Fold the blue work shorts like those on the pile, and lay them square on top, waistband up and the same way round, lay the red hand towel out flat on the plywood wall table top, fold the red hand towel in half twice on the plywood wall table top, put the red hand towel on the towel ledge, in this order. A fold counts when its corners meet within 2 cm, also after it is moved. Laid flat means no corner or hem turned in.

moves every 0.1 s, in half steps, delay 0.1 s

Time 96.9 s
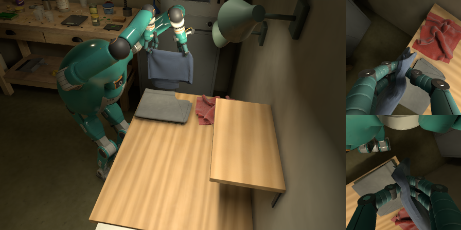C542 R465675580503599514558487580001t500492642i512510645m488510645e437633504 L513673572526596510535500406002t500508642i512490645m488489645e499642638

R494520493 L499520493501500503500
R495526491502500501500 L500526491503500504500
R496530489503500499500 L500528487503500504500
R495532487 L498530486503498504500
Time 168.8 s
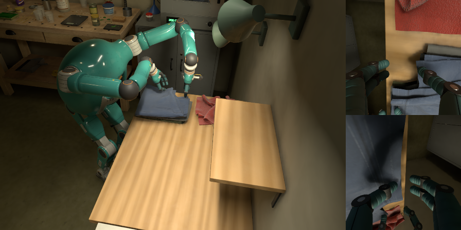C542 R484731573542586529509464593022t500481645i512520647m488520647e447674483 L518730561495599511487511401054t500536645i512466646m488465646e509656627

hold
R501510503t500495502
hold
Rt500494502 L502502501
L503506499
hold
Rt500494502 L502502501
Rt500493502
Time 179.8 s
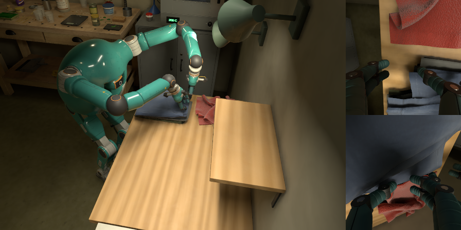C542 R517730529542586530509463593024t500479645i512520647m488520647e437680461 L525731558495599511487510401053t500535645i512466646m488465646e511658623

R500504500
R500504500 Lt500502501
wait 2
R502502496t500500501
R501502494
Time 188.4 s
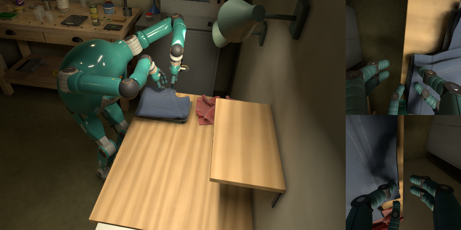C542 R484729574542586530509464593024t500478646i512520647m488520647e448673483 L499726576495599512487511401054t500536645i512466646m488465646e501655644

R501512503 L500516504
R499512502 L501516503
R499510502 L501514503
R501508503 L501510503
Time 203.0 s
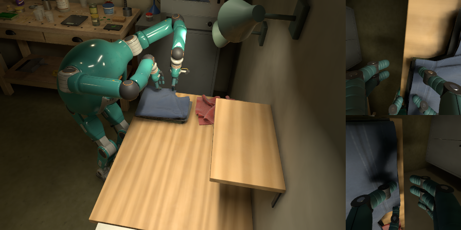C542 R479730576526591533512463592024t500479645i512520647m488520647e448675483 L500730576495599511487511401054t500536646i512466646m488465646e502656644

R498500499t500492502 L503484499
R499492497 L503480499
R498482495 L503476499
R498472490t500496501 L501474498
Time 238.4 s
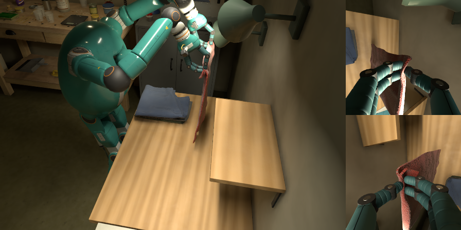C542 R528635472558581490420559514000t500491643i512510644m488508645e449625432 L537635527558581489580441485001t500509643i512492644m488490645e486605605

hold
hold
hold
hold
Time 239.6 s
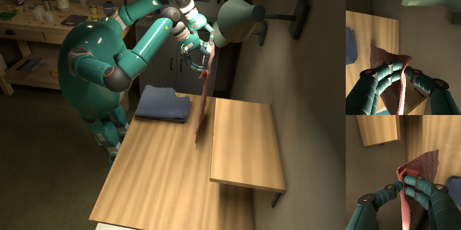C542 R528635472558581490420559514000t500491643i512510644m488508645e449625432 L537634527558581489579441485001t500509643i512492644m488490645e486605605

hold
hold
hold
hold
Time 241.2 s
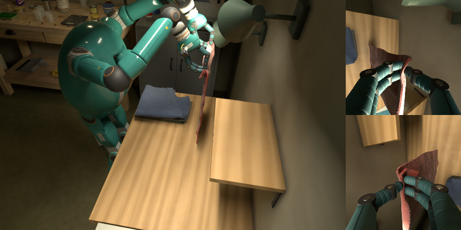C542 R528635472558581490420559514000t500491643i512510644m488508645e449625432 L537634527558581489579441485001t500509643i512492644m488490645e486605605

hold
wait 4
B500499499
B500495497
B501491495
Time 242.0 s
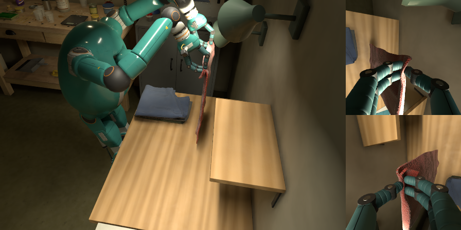C542 R528635472558581490420559514000t500491643i512510644m488508645e448625431 L537634527558581489579441485001t500509643i512492644m488490645e486605605

B502487492
B503483490
B503479488
B504476486
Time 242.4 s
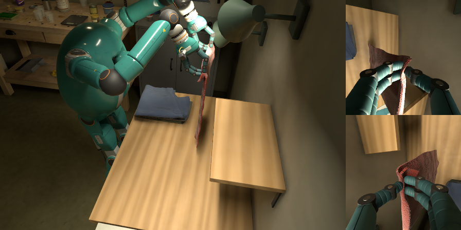C542 R526635464558581489421559516000t500491643i512510644m488508645e446625425 L537634519558581488579441484001t500509643i512492644m488490645e487605598

B504473484
B504470483
B504468481
B505466480
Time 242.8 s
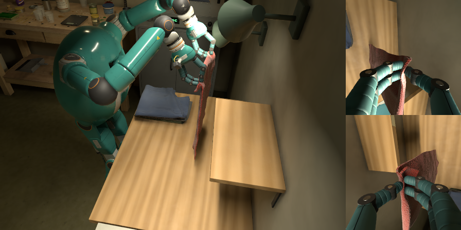C542 R520635443557581485422559520000t500491643i512510644m488508645e437625407 L534634498557581484578441479001t500509643i512492644m488490645e489605577

Ri500482492 B505464479
B505463479
B505463478
B505462478
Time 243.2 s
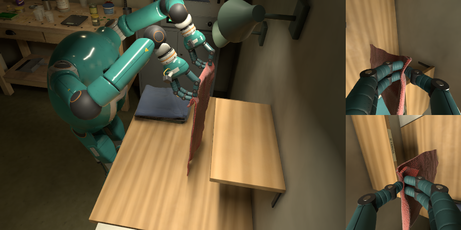C542 R513635419556581482423559525000t500491643i512509644m488508645e427625388 L530634473556581481577441474001t500509643i512492644m488490645e490605554

B505462478
B505464479
B505465479
B505466480
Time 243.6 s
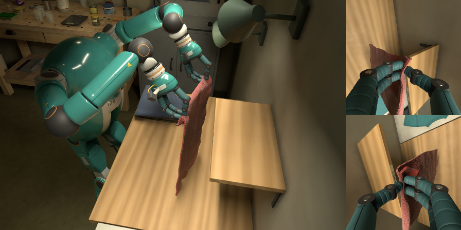C542 R504635398555581479425559530000t500492643i512509644m488508645e419625374 L525634450555581478575441470001t500509643i512492644m488490645e490605537

B505468481
B504470483
B504473484
B504476486
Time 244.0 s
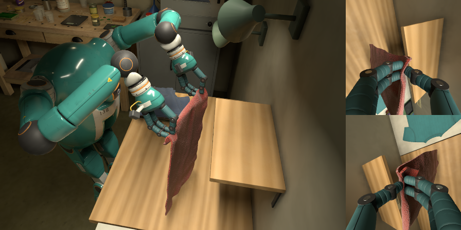C542 R494635375553581475427559534000t500492643i512509644m488509645e406625356 L518634426553581474573441465001t500509643i512492644m488490645e489605513

B503479488
B502483490
B502487492
B502491494
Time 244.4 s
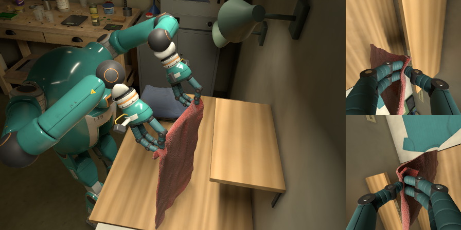C542 R488635364552581473428559537000t500492643i512509644m488509645e401625349 L514634414552581473572441463001t500509643i512492644m488490645e487605504

B501495497
hold
hold
R499500497
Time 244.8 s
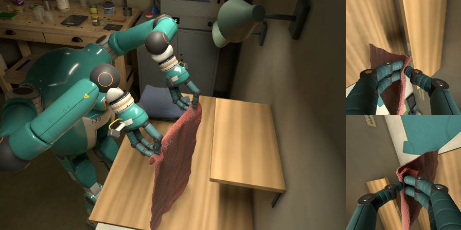C542 R486635361552581473428559538000t500492643i512509644m488509645e398625347 L512634410552581472571441462001t500509643i512492644m488490645e487605501

hold
hold
hold
hold
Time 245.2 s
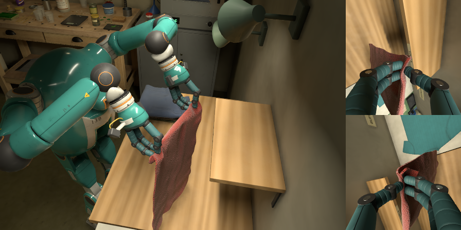C542 R486635361552581473428559538000t500492643i512509644m488509645e399625347 L512634411552581472571441462001t500509643i512492644m488490645e487605501

R500500500 L500500500500500500500
R500500500 L500500500
hold
hold
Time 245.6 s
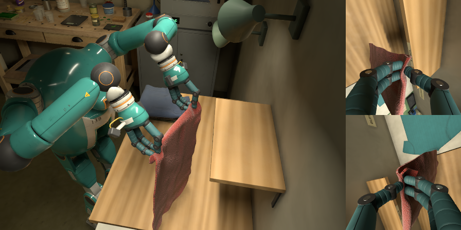C542 R486634361552581473428559538000t500492643i512509644m488508645e399625347 L512634410552581471571441462001t500509643i512492644m488490645e487605500

hold
hold
hold
hold
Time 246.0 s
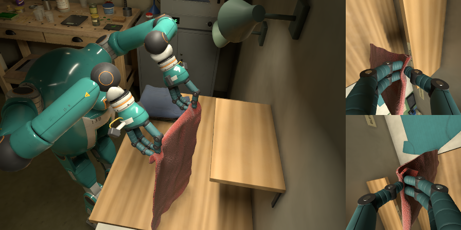C542 R486634361552581473428559538000t500492643i512509644m488508645e399625347 L512634410552581471571441462001t500509643i512492644m488490645e487605500

hold
hold
hold
hold
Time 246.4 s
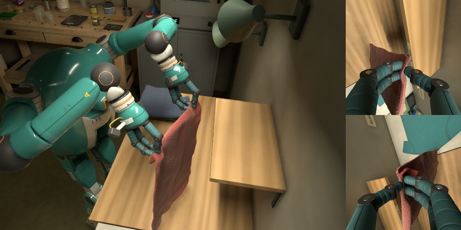C542 R486634361552581473428559538000t500492643i512509644m488508645e399625347 L512634410552581471571441462001t500509643i512492644m488490645e487605500

hold
hold
hold
hold
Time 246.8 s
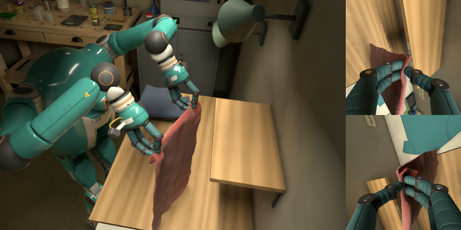C542 R486634361552581473428559538000t500492643i512509644m488508645e399625347 L512634410552581471571441462001t500509643i512492644m488490645e487605500

hold
hold
hold
hold
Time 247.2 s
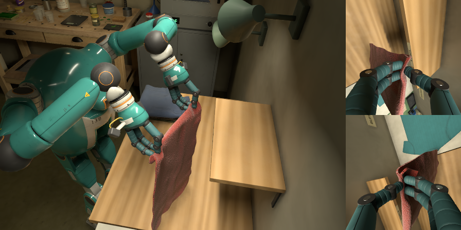C542 R486634361552581473428559538000t500492643i512509644m488508645e399625347 L512634410552581471571441462001t500509643i512492644m488490645e487605500

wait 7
R494500499503502499500 L504500502501502498500
R487500500504506497500 L504498497501506498500
R481502502505508498500 L504498495501508498500
R479502501507510499500 L505500494502510496500
R477502502508514497500 L505498489500512496500
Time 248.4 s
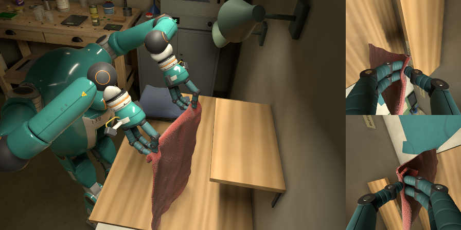C542 R483634362552581473431559543000t500492643i512509644m488508645e396625346 L512634409552580469568440458001t500509643i512492644m488490645e487605500

R471502504509516495500 L504498486500514496500
R469502505511516496500 L505498485501518494500
R467502504511518496500 L504496482501520494500
R466502506512520494500 L502496481501518494500
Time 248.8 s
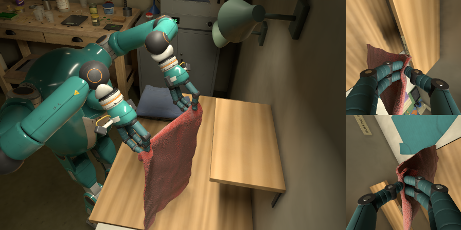C542 R478634362552581472438558553000t500492643i512509644m488508645e393625345 L512633406551578464562438452001t500509643i512492644m488490645e487606500

R466502506512520494500 L500498480499518493500
R467504504512520497500 L501498479500520491500
R469504505512518497500e471490495 L501500479502520492500
R469502505512518494500e462482495 L501500479501520494500
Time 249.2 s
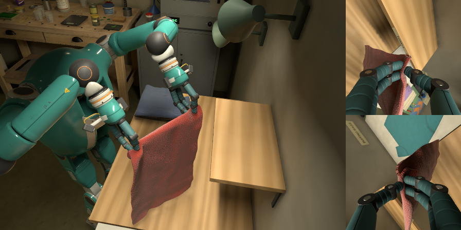C542 R470635364551581471450555567000t500492643i512509644m488509645e387624343 L511632400549575456549434443001t500509643i512492644m488490645e488607499

R469502505512520494500e469486496 L501498479501518494500
R471504506513520495500 L502502477501518494500
R473502505513518495500 L500500476499520493500
R473502505515516496500 L500500476500520491500
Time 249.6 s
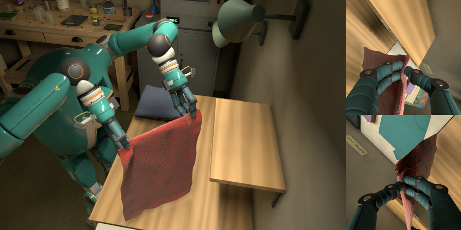C542 R464635365550581471462551577000t500492643i512509644m488509645e383622342 L510631395546574450539433437001t500509643i512492644m488490645e488608497

R473502505517516497500i500481492 L500502476500518491500
R473504505517516497500 L499502473500518491500
R473504505517516497500 L499502473500518491500
R475504506517516497500m500481490 L499504473501516489500
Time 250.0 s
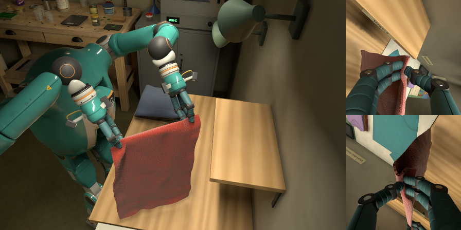C542 R458635367550583474475542587000t500492643i512509644m488509645e377622341 L509631388541571443523431432001t500509643i512492644m488490645e487610494

R475504506518514495500 L497504474501516489500
R475504506518514495500 L495502473501518489500
R476506504517516497500 L494502471500518491500
R477506507517516497500 L494504471500518491500
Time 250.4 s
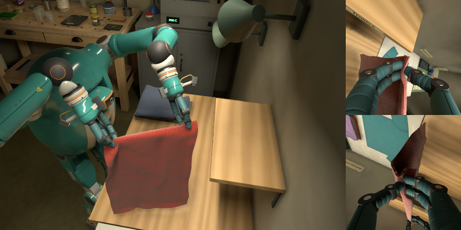C542 R454636368550584479485533593000t500492643i512509644m488509645e372622341 L506631383539568438511430429001t500509643i512492644m488490645e487611492

R477506507518516495500 L494504471500518491500
R477506507518514495500 L492502470499518488500
R478506505515514496500 L491502467499518488500
R480506506515516496500 L489504466500518491500
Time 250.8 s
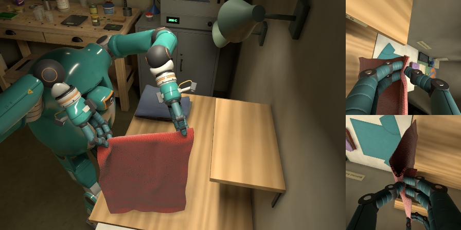C542 R449637369550585483497521598000t500494642i512509645m488508645e366623341 L503632376534566433496430429001t500509643i512492644m488490645e486613488

R481508507517516497500t500521487 L488506465500516491500
R482506505517514497500 L489506468500516491500
R484506506515512496500 L490504471500514491500
R488506507512510497500 L491504476499512493500
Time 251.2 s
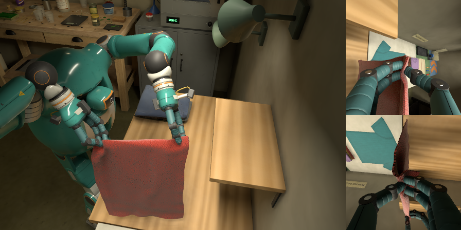C542 R445638370551585487509510599000t500494642i512508644m488508645e360622341 L500632368529564429482430430001t500509643i512492644m488490645e483615483

R488506506510508498500 L492504479499512493500
R492504503510508498500 L497504483500510496500
R494504504507506499500 L498502486500506496500
R496502503
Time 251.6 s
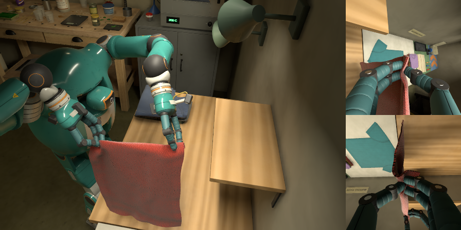C542 R443639371552585490517501598000t500494642i512508644m488508645e355622342 L497633363525563426473431432001t500509643i512492644m488490645e481617479

L504502497
hold
hold
hold
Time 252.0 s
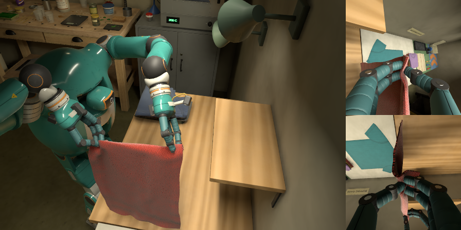C542 R443639371552585490518501598000t500494642i512508644m488508645e355622342 L496633362525562426472432433001t500509643i512492644m488490645e481617478

hold
hold
hold
hold
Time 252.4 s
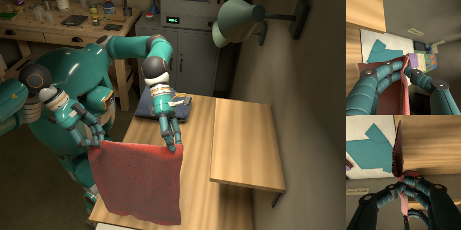C542 R443639371552585490518501598000t500494642i512508644m488508645e355622342 L496633362525562426472432433001t500509643i512492644m488490645e481617478

hold
hold
hold
hold
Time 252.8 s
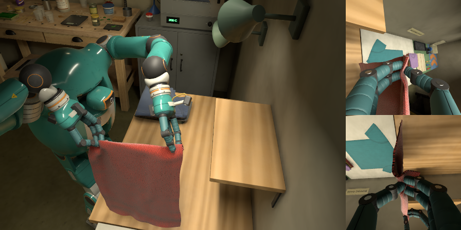C542 R443639371552585490518501598000t500494642i512508644m488508645e355622342 L496633362525562426472432433001t500509643i512492644m488490645e481617478

hold
hold
hold
hold
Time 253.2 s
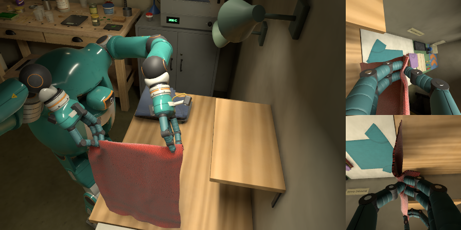C542 R443639371552585490518501598000t500494642i512508644m488508645e355622342 L496633362525562426472432433001t500509643i512492644m488490645e481617478

hold
hold
hold
hold
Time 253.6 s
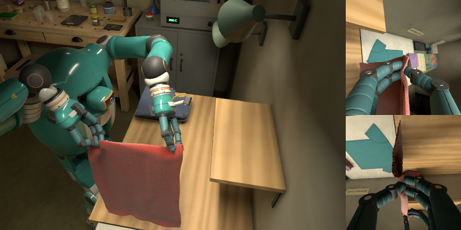C542 R443639371552585490518501598000t500494642i512508644m488508645e355622342 L496633362525562426472432433001t500509643i512492644m488490645e481617478

hold
hold
hold
hold
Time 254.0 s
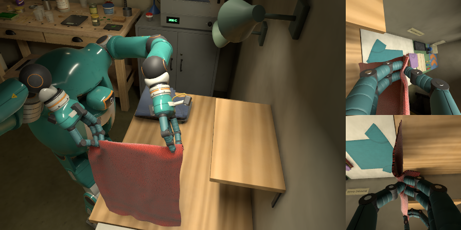C542 R443639371552585490518501598000t500494642i512508644m488508645e355622342 L496633362525562426472432433001t500509643i512492644m488490645e481617478

hold
hold
hold
hold
hold
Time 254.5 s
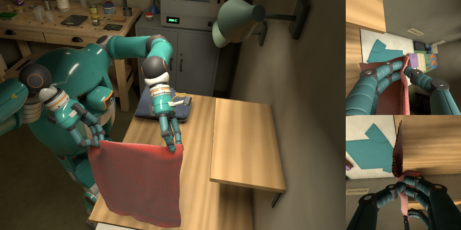C542 R443639371552585490518501598000t500494642i512508644m488508645e355622342 L496633362525562426472432433001t500509643i512492644m488490645e481617478

hold
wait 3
R500506509502500501500 L506506510502500501500
R503512517 L508512517504500500500
R505516522501500503500 L509518522506500501500
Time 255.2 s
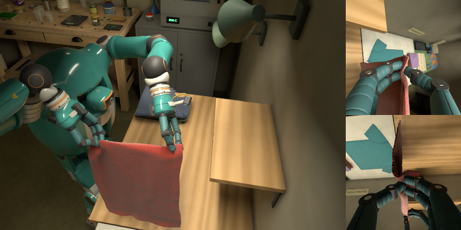C542 R443641373552585490518500598000t500494642i512508644m488508645e356622342 L496634364525563427472433432001t500509643i512492644m488490645e482617479

R506520525500500504500 L510522527506500501500
R508522530502500505500 L510526531508498502500
R509526533502498505500 L510528536510498502500
R509530537502498505500 L510532540511500501500
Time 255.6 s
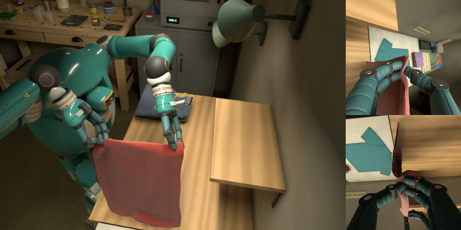C542 R444644378549587491518500598000t500494642i512508645m488508645e361623341 L497638369525567430473436428001t500509643i512492644m488490645e485617483

R509532542502500505500 L508536544513500502500
R510536545501500507500 L511540547514500502500
R512540545501500507500i500481491 L510542549514500504500
R511542547501500507500m500482490 L510546549514500504500
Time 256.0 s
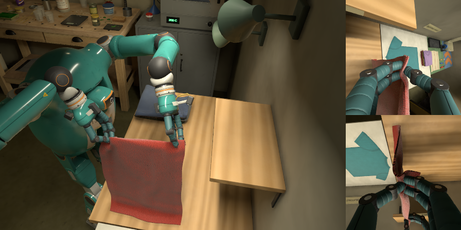C542 R446653388544589492518500598000t500494642i512508645m488508645e374626340 L499647380524574438474443422000t500509643i512492644m488490645e490619491

R509542546501500507500 L510546549512500503500
R509542546502500505500 L510546549512500503500
R510544545502500505500 L509546546514500504500
R510544545503500508500 L507546545514500504500
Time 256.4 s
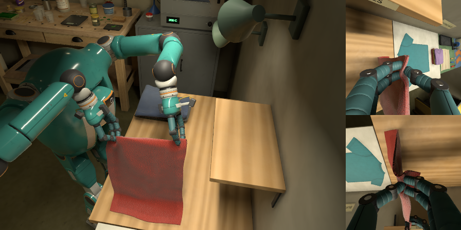C542 R448663399540591492518500598000t500494642i512508645m488508645e387629342 L501657391522580445476450417000t500509643i512492644m488490645e494622498

R510544545503500508500 L509546546514500504500
R510544545501500507500 L509546546512500503500
R508544544502500505500 L509548546512500503500
R508544544502500505500 L507548545512500503500
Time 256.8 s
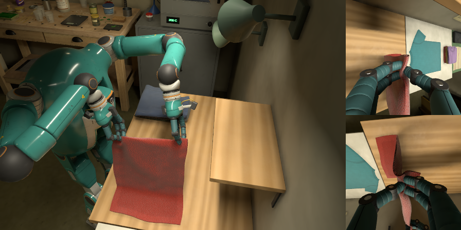C542 R450672407535593494518500598000t500494642i512508645m488508645e397632344 L503667400520585451477456413000t500509643i512492644m488490645e496625503

R508546544501500507500 L507548545514500504500
R509546542501500507500 L509546546514500504500
R509544542501500507500 L507548545512500503500m500521490
R508544544502500505500 L507548545512498503500e506508525
